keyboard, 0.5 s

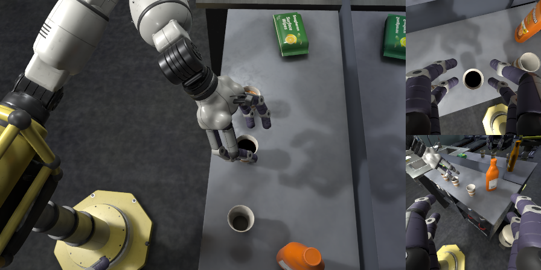R -220 718 -68, 67 49 56, 58 12 -81, 202, tips 29 -117 235, 29 116 235, -29 116 235, -29 -116 235. L 67 863 392, 51 83 -23, -41 -1 -91, 90, tips 29 58 234, 29 -57 234, -29 -58 234, -29 58 235. Camera 1015, -8 90 43, 100 9 0

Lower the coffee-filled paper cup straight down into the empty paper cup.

L> d4 f22 s2
